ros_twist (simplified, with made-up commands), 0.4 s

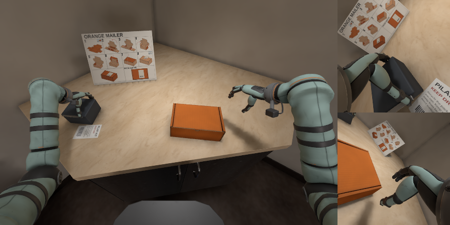R 481 -273 172, 22 13 -97, 84 48 25, 63, tips 12 1 105, 17 77 105, 3 77 105. L 547 398 75, -3 0 -100, -100 6 3, 81, tips 12 19 98, 18 -99 97, 4 -100 99. Base. Head 0 45. Camera 107 -2 533, 67 0 -75, 0 -100 0

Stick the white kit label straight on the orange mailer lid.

right_twist: {linear: {x: 0.000, y: -0.001, z: 0.000}, angular: {x: 0.00, y: 0.00, z: 0.00}}
right_gripper: {position: 0.063}
right_thumb: {thumb_x: 0.000, thumb_y: 0.000, thumb_z: 0.000}
right_index: {index_x: 0.000, index_y: 0.000, index_z: 0.000}
right_middle: {middle_x: 0.000, middle_y: 0.000, middle_z: 0.000}
left_twist: {linear: {x: 0.003, y: -0.001, z: 0.005}, angular: {x: 0.02, y: 0.06, z: 0.01}}
left_gripper: {position: 0.079}
left_thumb: {thumb_x: 0.002, thumb_y: -0.023, thumb_z: -0.001}
left_index: {index_x: 0.000, index_y: 0.012, index_z: 0.002}
left_middle: {middle_x: 0.000, middle_y: 0.010, middle_z: 0.003}
cmd_vel: {linear: {x: 0.000, y: 0.000}, angular: {z: 0.000}}
head: {pan: 0.00, tilt: 0.00}
